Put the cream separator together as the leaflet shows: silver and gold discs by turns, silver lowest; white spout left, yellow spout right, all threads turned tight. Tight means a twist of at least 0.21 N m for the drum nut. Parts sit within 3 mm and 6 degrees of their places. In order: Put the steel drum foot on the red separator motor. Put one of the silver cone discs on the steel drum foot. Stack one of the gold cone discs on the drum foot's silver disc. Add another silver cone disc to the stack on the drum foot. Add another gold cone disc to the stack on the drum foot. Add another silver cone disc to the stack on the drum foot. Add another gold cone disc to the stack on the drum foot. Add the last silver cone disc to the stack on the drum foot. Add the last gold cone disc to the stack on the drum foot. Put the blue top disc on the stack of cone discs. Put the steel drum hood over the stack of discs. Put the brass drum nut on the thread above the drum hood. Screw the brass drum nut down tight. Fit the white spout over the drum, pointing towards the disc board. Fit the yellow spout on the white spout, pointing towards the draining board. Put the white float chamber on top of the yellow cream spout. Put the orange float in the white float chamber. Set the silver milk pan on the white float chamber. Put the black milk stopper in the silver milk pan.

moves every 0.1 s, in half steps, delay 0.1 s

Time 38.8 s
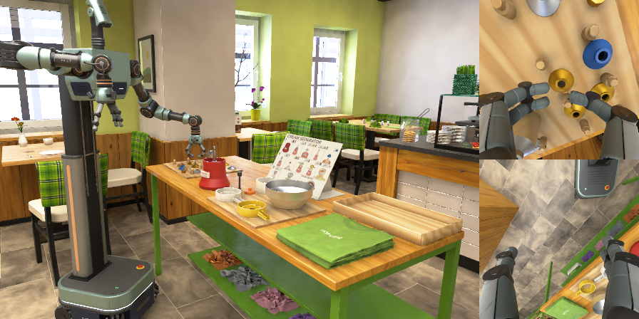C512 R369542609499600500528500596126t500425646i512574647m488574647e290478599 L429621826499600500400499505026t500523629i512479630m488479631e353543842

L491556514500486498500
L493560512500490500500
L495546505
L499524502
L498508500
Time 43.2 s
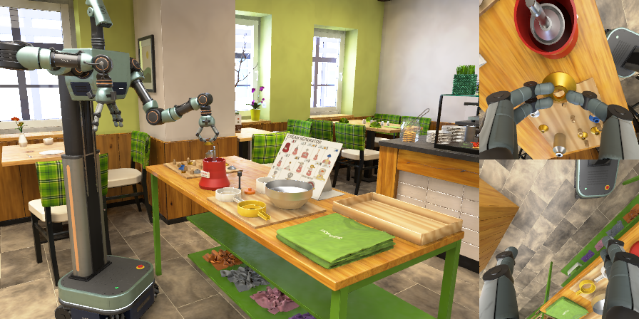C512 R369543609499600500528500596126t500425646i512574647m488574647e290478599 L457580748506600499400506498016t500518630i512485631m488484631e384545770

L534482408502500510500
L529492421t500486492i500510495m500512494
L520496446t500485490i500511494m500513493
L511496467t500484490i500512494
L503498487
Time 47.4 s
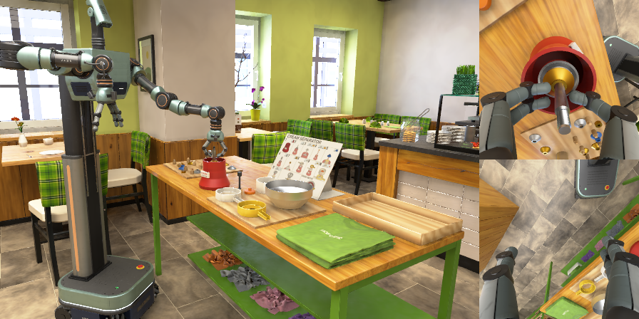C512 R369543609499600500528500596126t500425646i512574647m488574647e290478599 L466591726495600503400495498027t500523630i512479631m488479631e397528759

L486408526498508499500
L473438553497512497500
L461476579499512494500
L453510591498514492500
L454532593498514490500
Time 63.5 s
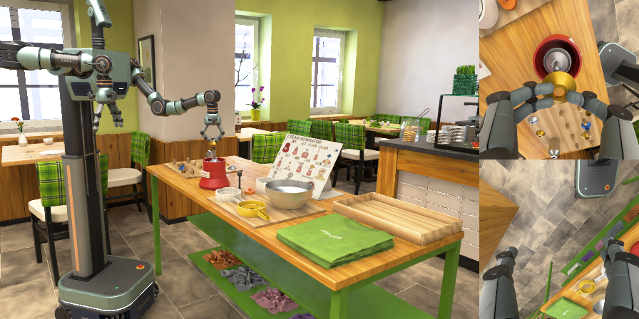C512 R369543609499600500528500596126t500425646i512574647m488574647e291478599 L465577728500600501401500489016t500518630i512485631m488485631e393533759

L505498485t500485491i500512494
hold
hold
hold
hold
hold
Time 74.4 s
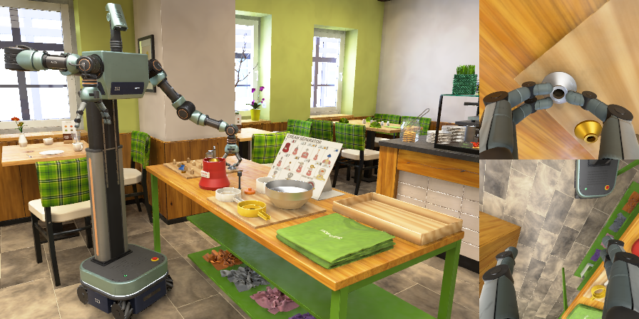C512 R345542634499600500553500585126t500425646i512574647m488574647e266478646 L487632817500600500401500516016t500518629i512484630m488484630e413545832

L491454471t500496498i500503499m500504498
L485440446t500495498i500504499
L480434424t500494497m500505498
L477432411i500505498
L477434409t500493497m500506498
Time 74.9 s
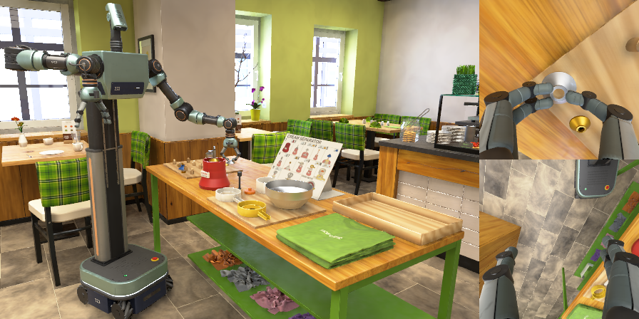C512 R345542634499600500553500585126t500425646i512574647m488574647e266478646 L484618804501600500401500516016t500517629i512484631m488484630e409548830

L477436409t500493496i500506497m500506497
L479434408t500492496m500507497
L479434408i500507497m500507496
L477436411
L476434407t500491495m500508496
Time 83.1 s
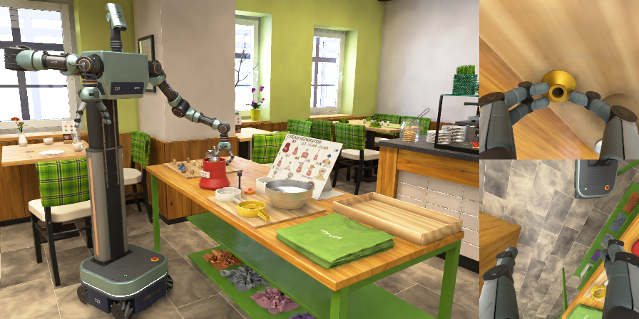C512 R345542634500600500553500585126t500425646i512574647m488574647e266478646 L474633844500600500401500516026t500523630i512479631m488479630e402543856

hold
hold
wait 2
L498498500
L498498499
hold
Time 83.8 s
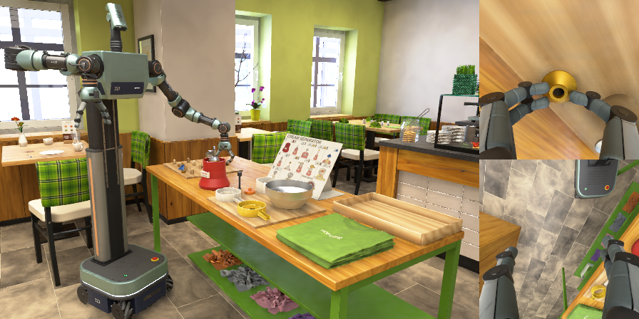C512 R345542634500600500553500585126t500425646i512574647m488574647e266478646 L474633843500600500401500516026t500523630i512479631m488479630e402543856

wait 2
L498498500500498500500t500494500i500505500m500505500
L498500500
Lt500495500i500505500m500505500
L498500500500502500500t500498498i500503498m500502499
Lt500498498
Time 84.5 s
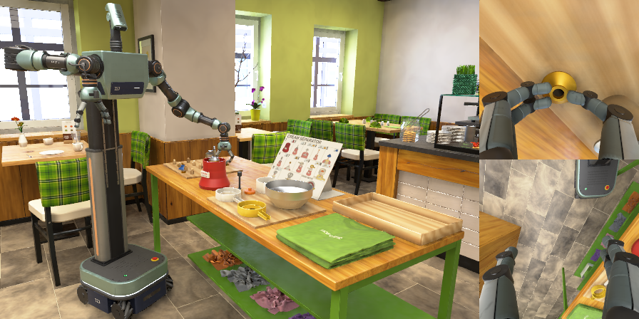C512 R344542634500600500553500585126t500425646i512574647m488574647e266478646 L474633843500600500401500516018t500518630i512483631m488483631e402543855

L498500500t500498498i500503499m500502499
L498496500i500501500
L498490500t500497499i500502500m500503499
L500480498
L498470492t500496499i500503499m500504499
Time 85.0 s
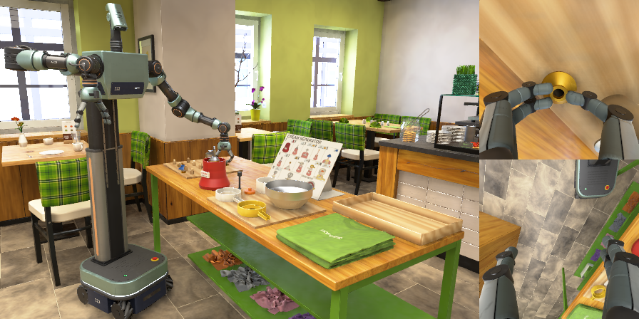C512 R345542634499600500553500585126t500425646i512574647m488574647e266478646 L474631843500600500401500516017t500518629i512484630m488484630e401543857

L495458470t500495498i500504498
L493448444i500505498m500505498
L493446419t500494497i500506498
L492446403t500493497m500506498
L491448401t500493496m500506497
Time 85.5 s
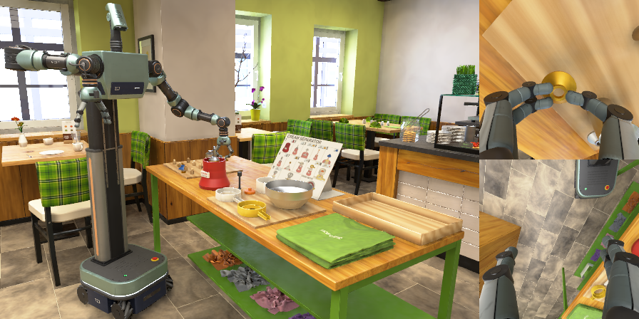C512 R345542635499600500553500585126t500425646i512574647m488574647e266478646 L473620830500600500401500516016t500518629i512484631m488484630e400544855

L491446399
L491448401t500492496i500507497m500507497
L492448403t500491495
L491448401
L491448399t500490494i500508496m500508496
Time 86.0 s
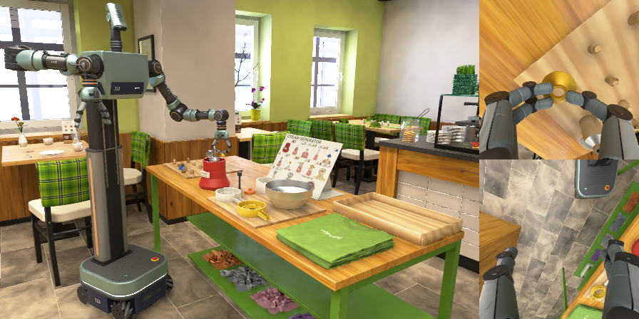C512 R345542634499600500553500585126t500425646i512574647m488574647e266478646 L471607803500600500401500516016t500518630i512484631m488484631e401551839

L491448399
L492448403t500489493i500509495m500509495
L491448401
L491448401
L491448399497500495500t500488493i500510495m500510495
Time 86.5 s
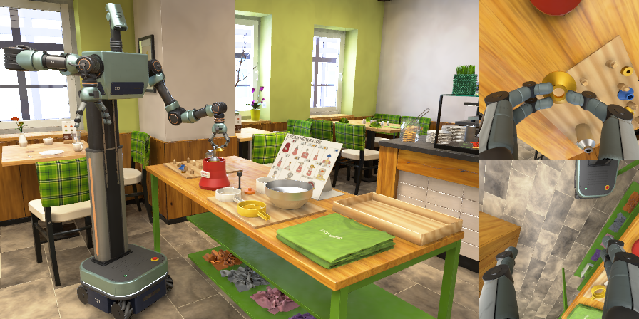C512 R345543634499600500553500585126t500425646i512574647m488574647e266478646 L469593777500600500401500516016t500518630i512484631m488485630e403553814

L490448404493500487500
L488448404491500488500t500487492i500511494
L490450404494500491500t500486492i500512494m500511494
L492458397498500499500
L492470395503500503500t500485491m500512494
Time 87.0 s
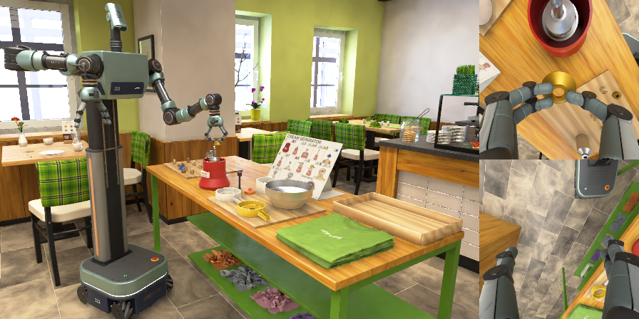C512 R345542634500600500553500585126t500425646i512574647m488574647e266478646 L467580750508600495402508516016t500517630i512484631m488485630e400549791

L493482399506500509500
L495490409507500513500t500484490i500513493
L495494435504500509500
L496498464
L497498486t500485490
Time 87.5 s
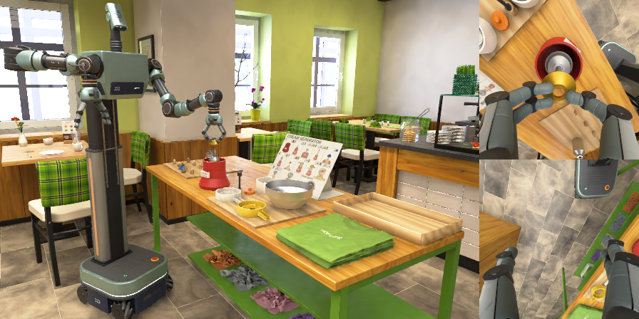C512 R345543634499600500553500585126t500425646i512574647m488574647e266478646 L465577727500600500401500516016t500517630i512484631m488485631e404537775

hold
hold
Lt500486491i500512494m500511494
hold
hold
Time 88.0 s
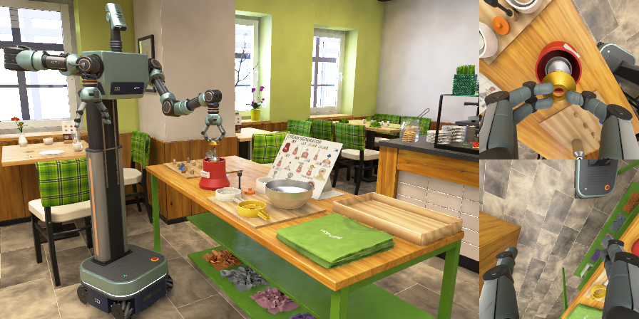C512 R345542634500600500553500585126t500425646i512574647m488574647e266478646 L465577726500600500401500516016t500517630i512484631m488485631e404537774

hold
hold
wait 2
L501498504
hold
hold
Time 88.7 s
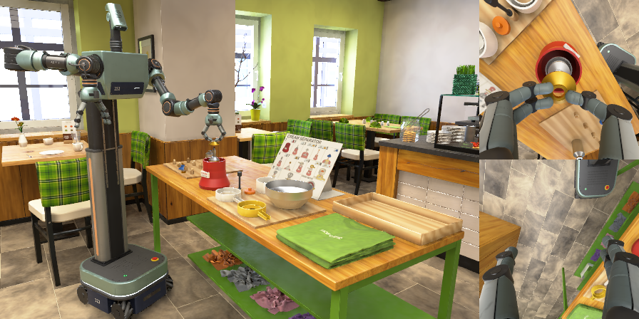C512 R345543634500600500553500585126t500425646i512574647m488574647e266478646 L466577726500600500401500516016t500517630i512484631m488485631e404537774

L499498504
hold
L499500504500500502500
L499506504497500505500
L499516504496500507500
L499530504495500505500
L500540502495500503500
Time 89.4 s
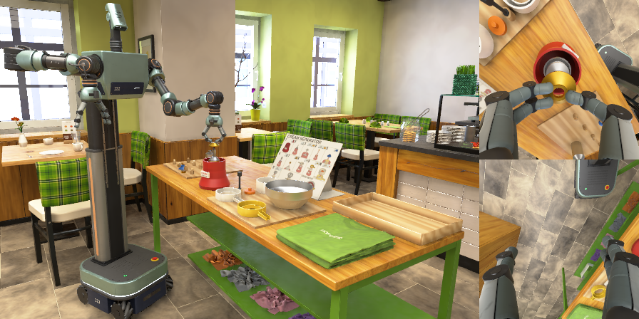C512 R345543634500600500553500585126t500425646i512574647m488574647e266478646 L465581726497600498401497516016t500517630i512484631m488485631e405537776

L499548502
L499550502
L499550504
L499548504
L499538504
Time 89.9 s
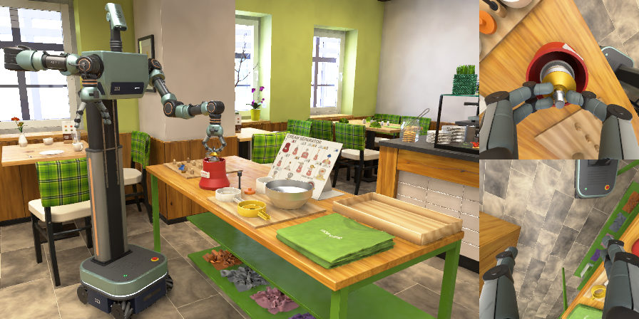C512 R345543634500600500553500585126t500425646i512574647m488574647e266478646 L465594726496600496401496516016t500517630i512484631m488485631e405539778

L501522504
hold
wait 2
L499502504
hold
hold
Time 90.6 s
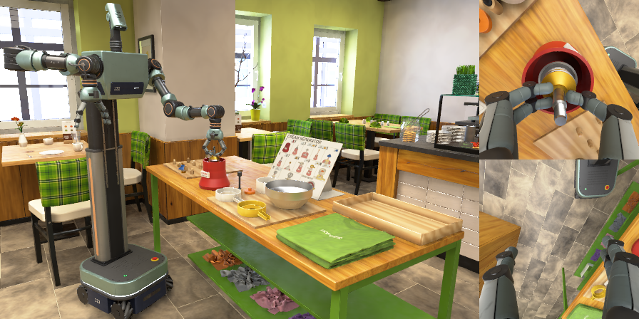C512 R345543634500600500553500585126t500425646i512574647m488574647e266478646 L466597726496600496401497516016t500517630i512484631m488485630e405539778

L499500504t500492495i500506497m500506497
L499498504t500501500i500501500m500501500
L499494504t500502500i500499500m500499500
L499490504t500503500i500497500m500497500
L499480502t500504500i500495500m500495500
L499466502t500504500m500495500
L499440502
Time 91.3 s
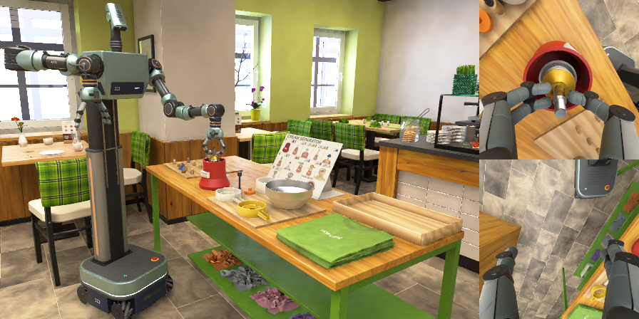C512 R345542634499600500553500585126t500425646i512574647m488574647e266478646 L466593727496600496401496516024t500522630i512480631m488481631e405539778

L498420509t500501499
L497426538497502495500
L494448573493504487500
L491476603492504483500
L490498615492504483500
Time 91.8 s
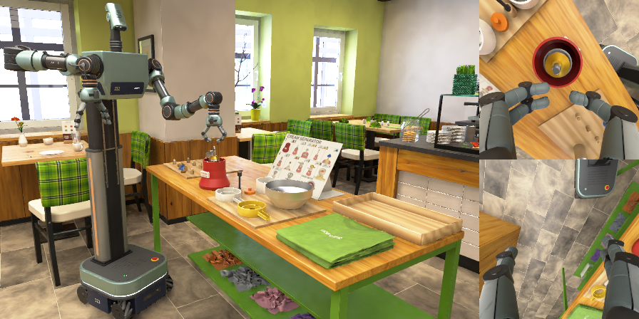C512 R345543634500600500553500585126t500425646i512574647m488574647e266478646 L465579741505599491402507518026t500523629i512479631m488479631e400547786

L492516615496504491500
L494526614499504496500
L495530610502504501500
L493532612505504505500
L493530612506504509500
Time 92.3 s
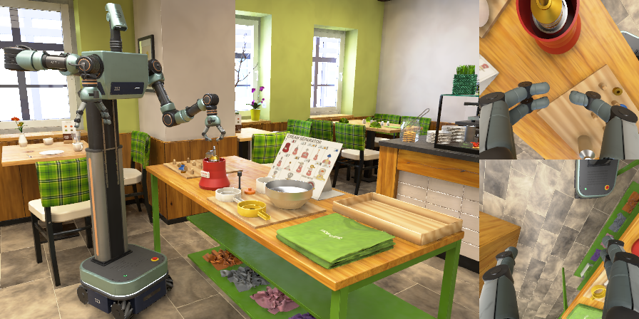C512 R345543634500600500553500585126t500425646i512574647m488574647e266478646 L463585768507599491403509521026t500523629i512479631m488479631e397556814

L495530610506504509500
L495532612509504510500
L495532610509504512500
L493532612509504510500
L494530608503504503500
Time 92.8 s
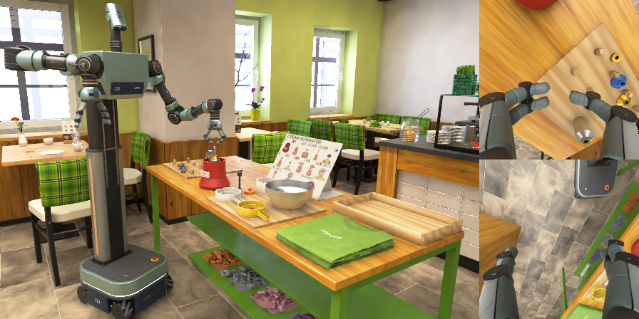C512 R345542634500600500553500585126t500425646i512574647m488574647e266478646 L462593796498600498403498525026t500523629i512479631m488479631e399551842

L492530609502504500500
L491530611t500499500
L491532611500504498500
L493530611500504498500
L495530610500504498500
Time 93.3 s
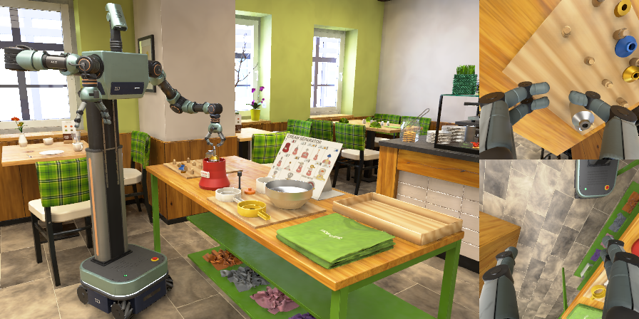C512 R345542635500600500553500585126t500425646i512574647m488574647e266478646 L460603828499600499404499529026t500522629i512479631m488479631e397533872

L494530608500504500500
L493532611500504500500
L492530607501504498500
L493528600
L493524592500502500500
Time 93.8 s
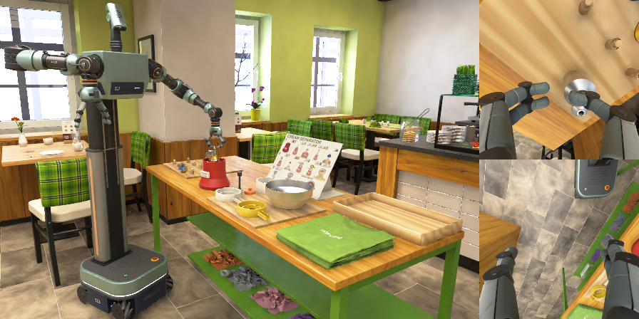C512 R345542634500600500553500585126t500425646i512574647m488574647e266478646 L459610853500600500405500531025t500522629i512479631m488479631e398512885

L494518571500502500500
L496510544
L496504519
L497500507
hold
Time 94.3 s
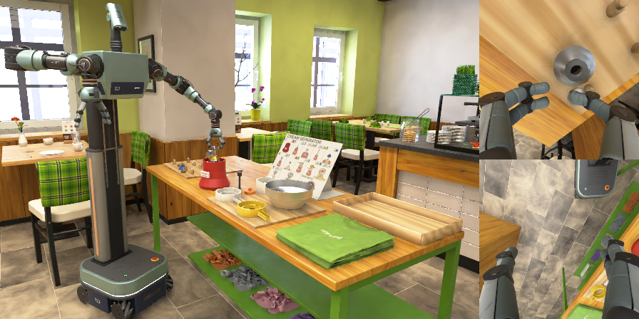C512 R345542634499600500553500585126t500425646i512574647m488574647e266478646 L458613863500600500405500532025t500522629i512479631m488479631e399508887

hold
hold
hold
L498498499
L497498497
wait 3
R496494501 L498496500
R496482501e500484500 L498482500e500484500
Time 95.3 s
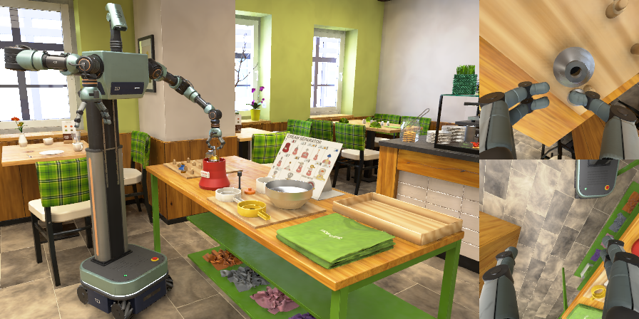C512 R345542634499600500553500585126t500425646i512574647m488574647e266478646 L458613863500600500405500532025t500522629i512479631m488479631e399508887

R498466500e500462500 L499464502e500466500
R498452500e500450500 L499450502e502450501
R497448503e500456500 L496448501e504444501
R497452503e500456500 L498454500e500454500
R496468501e500462500 L498468500e491480498
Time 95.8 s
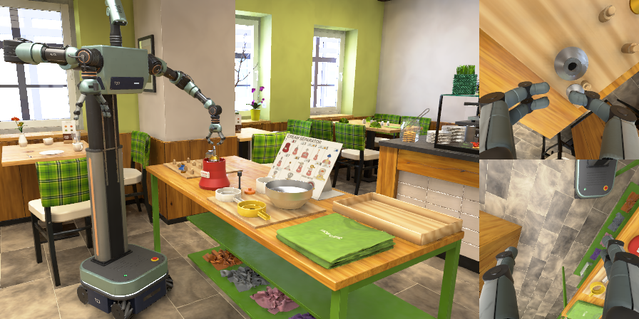C512 R345532635499600500553500585126t500425646i512574647m488574647e266467646 L458603863500600500405500532025t500522629i512479631m488479631e400496887

L498484500e491494498
hold
hold
hold
hold
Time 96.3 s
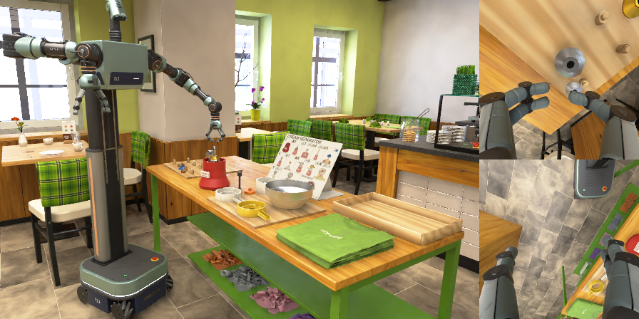C512 R345530634499600500553500585126t500425646i512574647m488574647e266465646 L458601863500600500405500532025t500522629i512479631m488479631e399495887

L497486507
L493478514
L485490534
L478512554
L481532558
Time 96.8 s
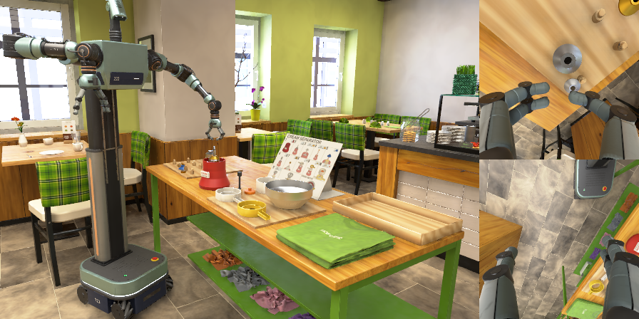C512 R345530634499600500553500585126t500425646i512574647m488574647e266466646 L456599868500600500405500532026t500522629i512479631m488479631e404483888

L486546544
L485556532500500498500
L483566535
L483582543
L484590537
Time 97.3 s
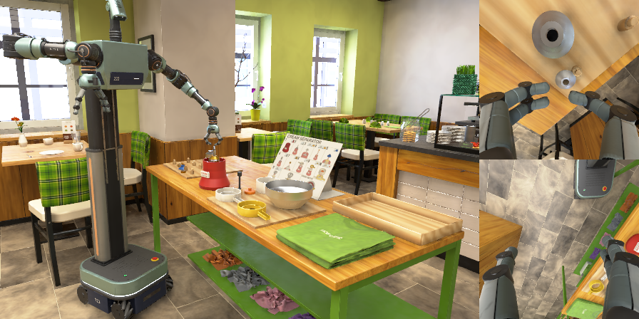C512 R344529635500600500553500585126t500425646i512574647m488574647e266466646 L452616880500600500405500532026t500522629i512479631m488479631e391507885

L489590525
L495572514
L497550505
L499526502
hold
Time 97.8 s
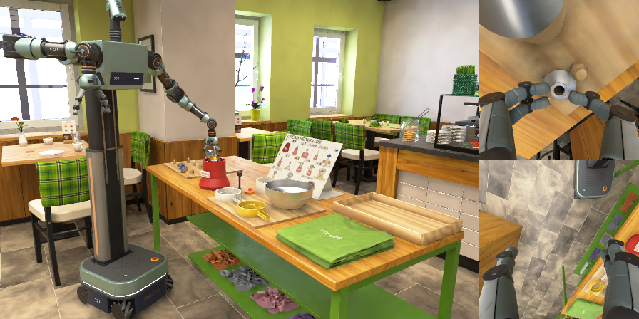C512 R345530634499600500553500585126t500425646i512574647m488574647e266466646 L451633883500600500405500532026t500522629i512479631m488479631e391523873

hold
hold
hold
hold
R498498500 L499500502t500495500i500506499m500505500
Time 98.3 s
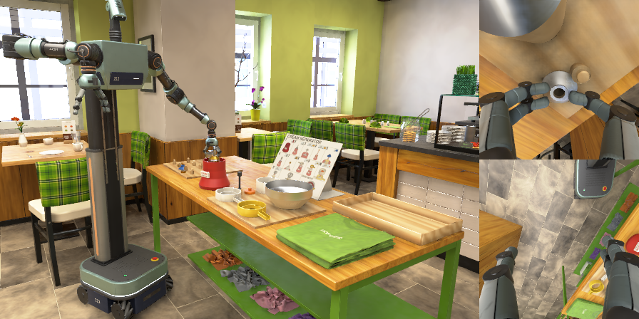C512 R345529634500600500553500585126t500425646i512574647m488574647e266466646 L450633884500600500405500532026t500522629i512479631m488479631e391523873

L497500503500498500500
Lm500505500
L498500500500500500500t500502500i500500499m500505500
L498500500t500499499i500503499m500502499
hold
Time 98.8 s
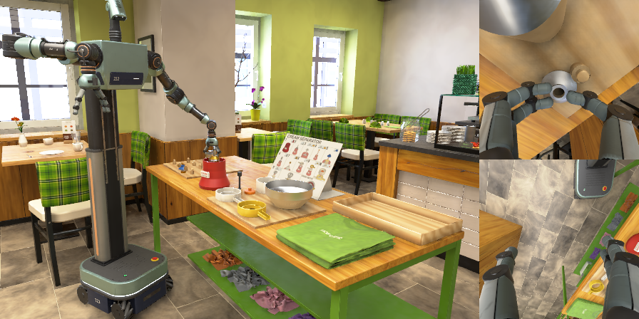C512 R344529634500600500553500585126t500425646i512574647m488574647e266465646 L450633884500600500405500532018t500519629i512483630m488485630e391523872

L499496502t500497499i500503499m500501499
L499490502500502500500
L498480500i500503499m500502499
L498466500t500496498i500504499
L499440502t500495498m500503499
